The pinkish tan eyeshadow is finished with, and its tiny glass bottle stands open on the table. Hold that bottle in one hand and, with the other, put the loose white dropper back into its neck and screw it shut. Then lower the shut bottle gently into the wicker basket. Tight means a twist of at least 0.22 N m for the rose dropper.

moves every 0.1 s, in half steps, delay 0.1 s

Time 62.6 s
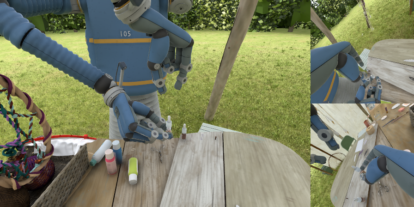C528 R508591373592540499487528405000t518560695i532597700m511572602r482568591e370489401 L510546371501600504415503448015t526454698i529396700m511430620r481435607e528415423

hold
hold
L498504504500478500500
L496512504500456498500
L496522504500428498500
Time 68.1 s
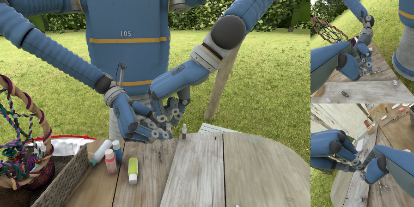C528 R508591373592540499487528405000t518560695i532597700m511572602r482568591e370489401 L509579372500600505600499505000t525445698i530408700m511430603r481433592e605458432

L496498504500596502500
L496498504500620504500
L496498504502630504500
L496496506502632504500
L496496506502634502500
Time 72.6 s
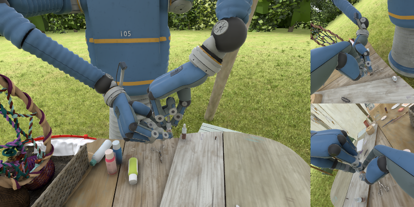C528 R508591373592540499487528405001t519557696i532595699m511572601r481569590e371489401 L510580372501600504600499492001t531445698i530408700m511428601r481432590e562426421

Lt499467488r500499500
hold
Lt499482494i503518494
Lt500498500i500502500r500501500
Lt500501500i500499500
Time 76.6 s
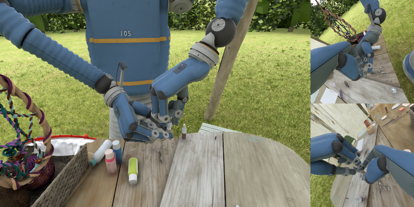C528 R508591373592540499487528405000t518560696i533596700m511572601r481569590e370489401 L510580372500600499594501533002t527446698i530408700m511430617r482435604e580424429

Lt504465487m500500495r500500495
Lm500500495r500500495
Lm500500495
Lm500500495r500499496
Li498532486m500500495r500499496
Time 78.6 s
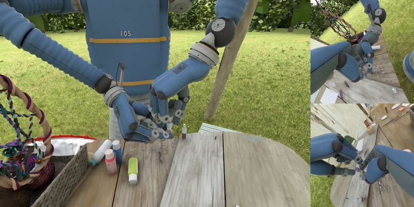C528 R508591373592540499487528405000t519560696i533597700m511572601r481569590e370489401 L510580372500600499594501533013t526453698i529398700m511429616r482436606e579424429

L500496502m500500502
L500496500m500500503
Lm500501502
hold
hold
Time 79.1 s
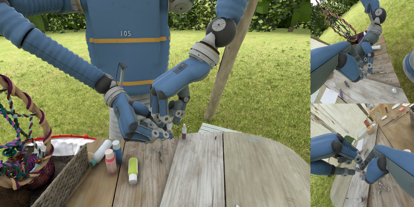C528 R508591373592540499487528405000t519560696i533597700m511572601r481569590e370489401 L510580372500600499594501533013t526453698i529398700m511430620r482436606e579424429

Lt500495500i500505500
Li500506500
Lt500495500i500506500
Lt500495500i500506500
Lt500501500i501506500
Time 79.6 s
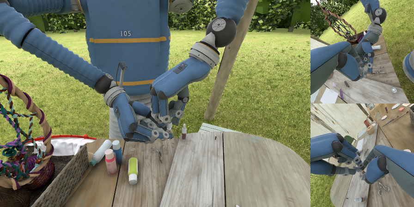C528 R508591373592540499487528405000t519560696i533597700m511572601r481569590e370489401 L510580372500600499594501533004t526447698i529405701m511430619r482436606e579424429

Lt500499500i500502500
Lt501487496i502512496m500500498r500499498
Lt503473491i504523491m500501495r500500495
Lt504465487i506532486m500501495
Lm500500495r500500495
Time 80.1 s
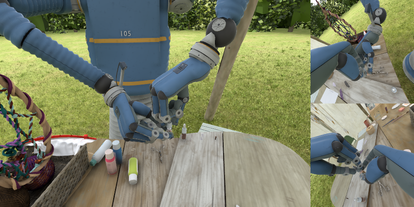C528 R508591373592540499487528405000t519560696i533597700m511572601r481569590e370489401 L510580372500600499594501533000t526446698i530408700m511431615r482436602e579424429

Lt504466488i506532487m500500495r500500495
Lm500500495r500499495
Li503532486m500500495r500499496
Li496532485m500500495r500499496
Lt505480492i495516492m500500495r500499496
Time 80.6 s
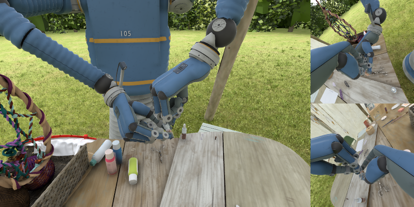C528 R508591373592540499487528405000t523559696i533597700m511572601r481569590e370489401 L510580372500600499594501533000t523427692i542427694m511430607r482434595e580424429

Rt508530488 Lt506486494i492510495m500500495r500499496
Lt506517506i490487506m500499514r500501513
hold
Li497490505m500499513r500501512
Lt512505504i498493503m500499503r500500502
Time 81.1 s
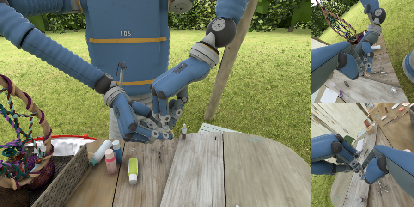C528 R508591373592540499487528405000t523560696i532598701m511572601r481569590e370489401 L510580372500600499594501533000t514433693i532424696m511430619r482435606e579424429

R498496502500500500500 L498496502t513491499i501505497m500500496r500500496
Rt506528489i502467486 Lt508470490i504521490m500501495r500500495
Lt508467488i505525488m500501495r500500495
Lt508469488m500500495r500500495
Li504524488m500500495r500499495
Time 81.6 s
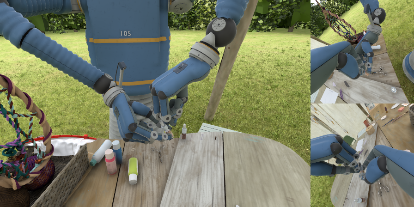C528 R508591372592540499487528405000t522560696i529598700m511572601r481569590e370489401 L510580373500600499594501533000t521437696i531421698m511430613r482435600e580424429

L498496504t508473489i505522489
L502494508t506487494i502507495m500501501r500500502
Rt507528489 L508490512t505510500i499484502m500500507r500501507
L512482516t504522501i497471503m500499509r500501509
L514470516t503522502i497472504m500499507
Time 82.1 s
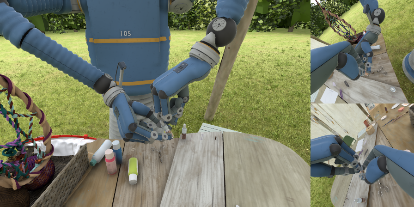C528 R508591372592540499487528405000t522559696i529598700m511572601r481569590e370489401 L511579374500600499594500533000t525445696i531410698m511431616r482436603e581423430

Rt505529489 L510452510t500514502i497477503r500500503
L502438500t501504501i498484502
L500436496i498491500
L496444494t501499500i499500500
L494460496i500504500
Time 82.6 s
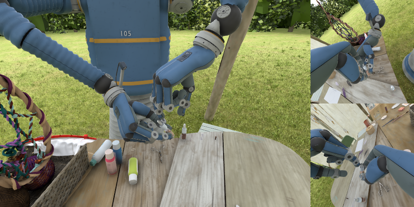C528 R508591373592540499487528405000t520559696i529597699m511572601r481569590e370489401 L512570374499600498594501533025t526458698i527385701m511430620r482436606e580416435

L496478498t500499500i500505500
Rt506529489i506468488 Lt500499500
L500496502i500502500
hold
Lt500499500
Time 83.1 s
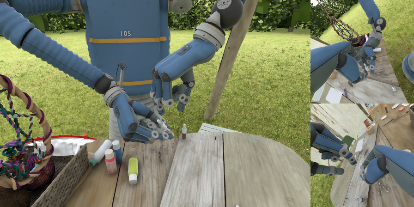C528 R508591373592540499487528405000t517560695i532596700m511572601r481569590e370489401 L512567373500600499594501533022t526457698i528390701m511430620r482436606e578413436

L492498502500502500500
L476502502502506500500
L458510502502510500500e454514463
L450522499502510498500e449524455
L450532499500510498500e457534453
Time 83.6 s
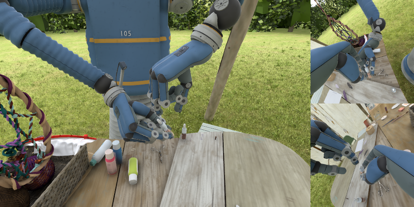C528 R508591373592540499487528405000t517560695i532596700m511572601r481569590e370489401 L508569373500600500596500529021t526457698i528390701m511430620r482436606e573414433

L464538500
L478538502
L490530500
L496522502500500502500
L496512502
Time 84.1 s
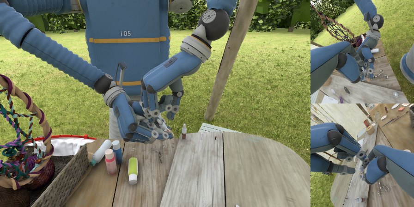C528 R508591373592540499487528405000t517560695i532596700m511572601r481569590e370489401 L504576373501600500596499527021t526457698i528390701m511430620r482436606e571420428

hold
hold
hold
hold
L500498502
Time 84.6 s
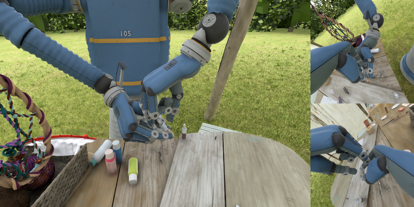C528 R508591373592540499487528405000t517560695i532596700m511572601r481569590e370489401 L503577373500600501596500527021t526457698i528390701m511430620r482436606e572421427

L504500502
Rt510529489i503470488 L506504504
L510504504
L512502504
L514500504
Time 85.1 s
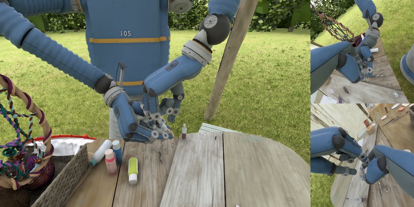C528 R508591373592540499487528405000t517560695i531596700m511572601r481569590e370489401 L505578373500600500596500527021t526457698i528390701m511430620r482436606e573422427

L514498504
L514496504
L514494504i500502499
L514494504
L514492504i500503499
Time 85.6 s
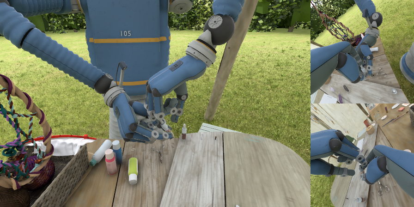C528 R508591373592540499487528405000t517560695i531596700m511572601r481569590e370489401 L508578374500600500596500527021t526457698i528390700m511430620r482436606e575422428

L514492504i500504499
L514490504
L514488504i500505499
L514488504
L512488504
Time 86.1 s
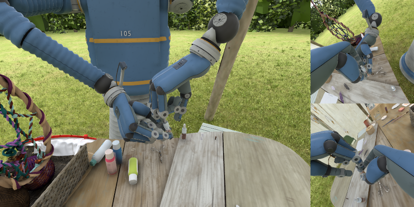C528 R508591373591540499487528405000t516560695i531596700m511572601r481569590e371489401 L511576374500600500596500527020t526457698i528392700m511430620r482436606e576420430

L512490504i500504500
L512490504i500505500
Rt512529490 L514490502
L514490502
L510492502
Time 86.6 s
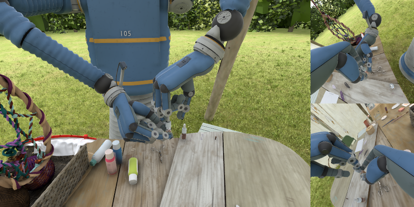C528 R508591373591540499487528405000t516560695i531596700m511572601r481569590e370488401 L513575374500600500596500527019t526457698i528394700m511430620r482436606e578419431

hold
Li500503499
hold
hold
L494498500498494500500t500499500i500501500
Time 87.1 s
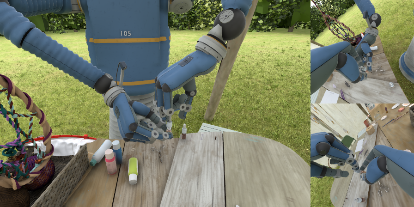C528 R508591373591540499487528405000t516559695i531596700m511572601r481569590e370488401 L514575374500600500596500527018t526457698i528395700m511430620r482436606e578419431

L488502498496490500500t501493499i501505499m500500497r500500498
Rt512530489i503471489 L480504496496484502500t501486497i502511497m500501495r500500495
L478506492496482502500t502483496i503516496m500501495
L478510492496482502500t501490497i502510497m500500495r500500495
L482514494496484502500t500496499m500500495r500500495
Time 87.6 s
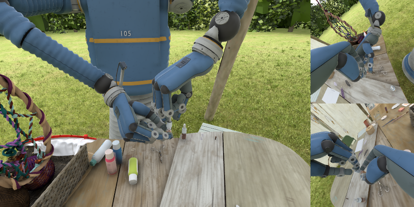C528 R508591373591540499487528405000t516559695i531596700m511572601r481569590e370489401 L511576373500600499594501535000t528440694i530407697m511431614r482436601e581421432

L488518498t498513504i497485504m500500504r500500506
L494518500t498516505i497483505m500501506
L498514502i497483504
Lt500504501i499496501m499499503
Lt500499499i500502499
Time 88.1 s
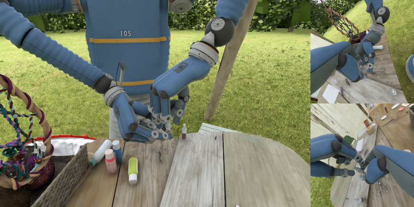C528 R508591373592540499487528405000t516559695i531596700m511572601r481569590e370489401 L510580372499600498592502539019t526455699i528389702m511431618r482436607e585426431

hold
hold
Li500501500
L496498502500498498500
L492498502498498494500
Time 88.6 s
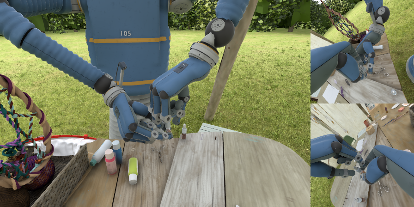C528 R508591373592540499487528405000t516559695i531596700m511572601r481569590e370489401 L510580372499600497592502540016t526453698i528393701m510430619r482436607e585426431

L488500502498498488500
L484502504498500484500i500501500
L484502504498500482500
L488500504498500486500
hold
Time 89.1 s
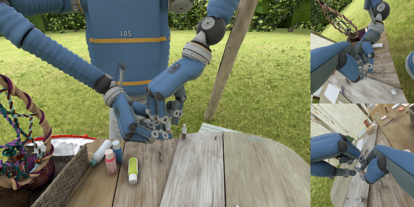C528 R508591373592540499487528405000t516559695i531596700m511572601r481569590e370489401 L508581372508600497591494540016t526453698i528393701m510430619r482436607e577423429

hold
hold
hold
hold
Rt513531489 Lt500497500i501505500
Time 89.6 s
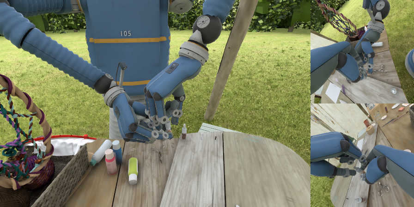C528 R508591373592540499487528405000t516559695i531596700m511572601r481569590e370489401 L508581372509599496591493540016t526453698i528393701m510430619r482436607e576422429

Lt500496500
Li501506500
Lt500497500i500505500
Lt500497500i500505500
Lt500497500i500505500
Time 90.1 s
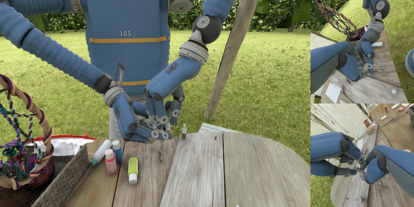C528 R508591373592540499487528405000t517560695i531596700m511572601r481569590e370489401 L508581372509599496591493540007t526449698i529401701m510430619r482436607e576422429

Lt500496500i500505500
Lt500502500i500505500
Li501505500
Lt500498500i500503499r500500499
Lt501492498i501504498m501500497r500500497
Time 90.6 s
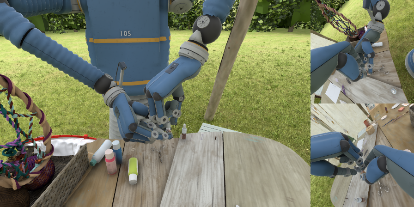C528 R508591373592540499487528405000t517560695i531596700m511572601r481569590e370489401 L508580372509599496591493540005t526450698i530408701m510430619r482436607e576422429

Lt501489497i501506497m501501495r500500495
Lt501491498i501507498m500501495r500500495
Li501508498m500500495r500500495
Lm500500495r500500495
Lm500500495r500499495
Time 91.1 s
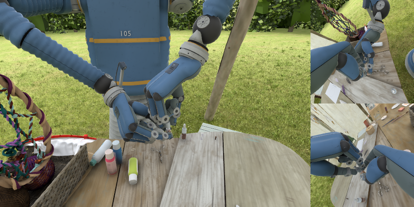C528 R508591373592540499487528405000t517560695i531596700m511572601r481569590e370489401 L508581372509599496591493540002t526446698i530407701m511430612r482435599e576422429

Li501508497m500500495r500499496
Li501509497m500500495r500499496
Lt501493498m500500495r500499496
Lt501490497i501511497m500499496r500498497
Lt502482495i503518494m500498498
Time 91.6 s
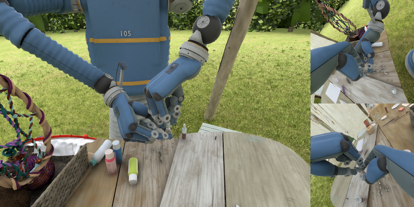C528 R508591373592540499487528405000t517560695i531596700m511572601r481569590e370489401 L508581372509599496591493540002t526447698i529408700m511430604r482433592e576422429

Lt502475492i504524491
Lt503475492i504524491m500499499r500499499
Li504525491
Lm500500498
Lr500499499
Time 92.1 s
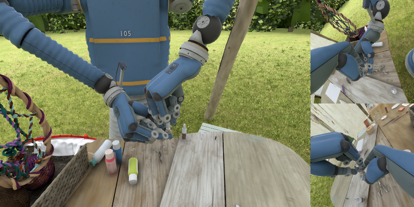C528 R508591373592540499487528405000t517559696i531596700m511572601r481569590e370489401 L508581372509599496591493540002t526446697i530408700m511428602r482432591e576422429

hold
hold
L496498502502522498500t504473491i505527490e442492479
L496498504504544498500
L496496504506564496500
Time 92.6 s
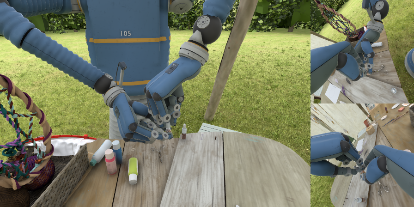C528 R508591373592540499487528405000t517559696i531596700m511572601r481569590e370489401 L508581372509599496594493533001t527446698i530409701m511428601r482431590e572421427

L496496504508572496500i504527489
L496496506508574496500e397514457
L498498506508572494500
L498498508508562496500
Rt510534487i503473490 L498498508506552496500t498473490
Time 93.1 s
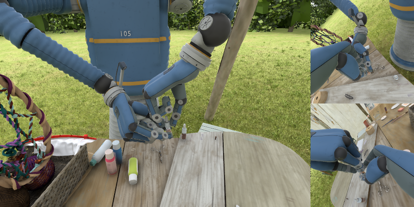C528 R508591373592540499487528405001t519557697i531595699m511572601r481569590e370489401 L508580372509600495599491486002t531446698i530408700m511428601r482431590e556421422

L498498508506540496500
Rt510533487 L498498506504530496500
L498498506504524496500
L498498506502518498500
L498498506502514498500t495474491i505529488
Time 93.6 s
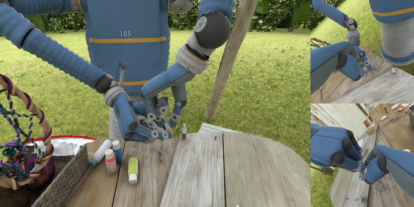C528 R508591373592540499487528405002t520556697i529594699m511572601r481569590e371489401 L508581372509600496593490465001t531445697i529407701m511428601r482431590e550424419

Rt508535487 L498498504502510498500
L498498506502508498500
hold
hold
hold
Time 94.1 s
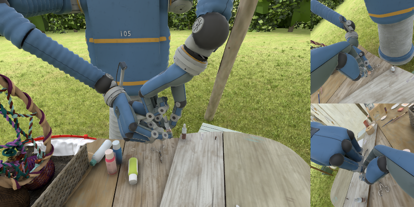C528 R508591373592540499486528405001t519556697i529594699m511572601r481569590e371489401 L508581372509599496592490461001t531445697i529407700m511428601r482431590e549425418

hold
Rt504518494i502487496 Lt494475491i505528489
Rt501500500i500499500 Lt493476492i505528490
Rt500499500i500501500
Rt500499500i500503500 Lt495478492i505527490
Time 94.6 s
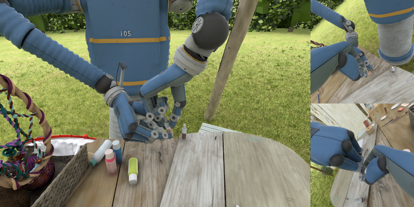C528 R508591373592540499486528405005t520553697i529595699m511572601r481569590e370489401 L508581373510599496592490461001t524445697i530408701m511428601r482431590e549425418

Rt500498500i500504500 L498496502
Rt502491500i499508500m500500503r500498504 Lt504478493i504525490
Rt504487500i498515500m500495507r500498508 Lt505477493i503524491
Rt505490500i498512500m500499509r501498508 Lt506477493i503523491
Ri499504500m500499512r501499509 Lt506478493
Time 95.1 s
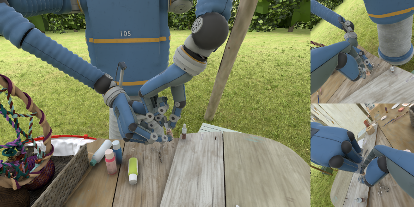C528 R508591373592540499487528405022t523542697i528610699m511569607r481567597e370489401 L508581373510599497591490461001t522446697i530409700m511428601r482431590e549425418

Rt503499500m500501509r501498508
Rm500500508r500498507
hold
Rm500500503
hold
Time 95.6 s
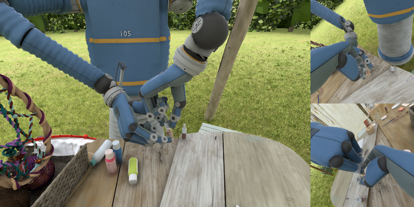C528 R508591373592540499487528405023t526540697i528609699m511570618r482565606e370489401 L508581373510599496591490461001t523446697i530409700m511428601r482431590e549425418

R486494504 Lt506477493
R462486508
R430476515 L498488502500492502500
R400462527 L498474502498478502500
R382454541 L498458502498462504500
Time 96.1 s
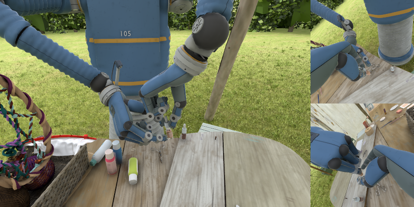C528 R500589374591541499486528405023t526540697i528609699m511570619r482565606e363486402 L508580373509600497593490464001t524446697i530409700m511428601r482431590e550424419

R375446555 L500448502498452506500e538464530
R373444565 L496448500498448506500
R377440569 L486454494498446508500t506477493i503522492
R375446571 L472466484498448506500
R375456571 L452478475498448508500
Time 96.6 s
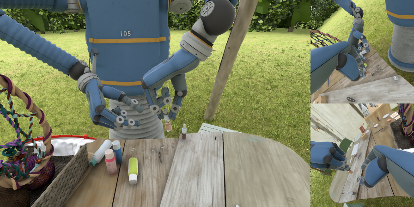C528 R475579386591541498486528405023t526540697i528609699m511570619r482565606e339476411 L506572372506600498600493497002t525446697i530409700m511428601r482431590e557416426

R371472572 L438486469498448506500
R369490572 L430492465498448508500
R367500572 L428494465498448508500
R367508572 L426492463496448508500t505476492
R377510569 L428494465496448508500
